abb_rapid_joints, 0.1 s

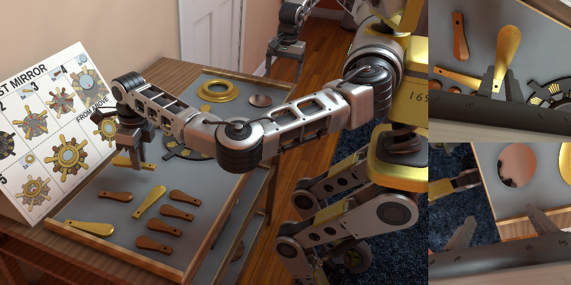R joints 108 52 -107 133 -84 81 -10, 315 -171 875, 0 0 -100, 100 -2 0, 90. L joints 76 52 -70 70 -101 95 26, 526 381 847, 1 0 -100, 16 -99 0, 20. Torso joints 320. Base. Camera 63 972 1457, 32 -73 -60, -91 -41 1
T_ROB_R: MoveAbsJ [108.2,52.2,-107.4,133.3,-84.1,80.5,-10.2], vmax, fine, tool0;
T_ROB_R: g_MoveTo 90.0;
T_ROB_L: MoveAbsJ [76.0,51.8,-70.0,70.5,-101.4,95.2,25.9], vmax, fine, tool0;
T_ROB_L: g_MoveTo 19.8;
Set_torso [319.6];
Set_base [0.0,0.0,0.0];

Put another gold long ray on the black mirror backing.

T_ROB_L: MoveAbsJ [74.6,50.8,-68.9,78.4,-101.4,96.9,54.8], vmax, fine, tool0;
T_ROB_L: g_MoveTo 0.0;
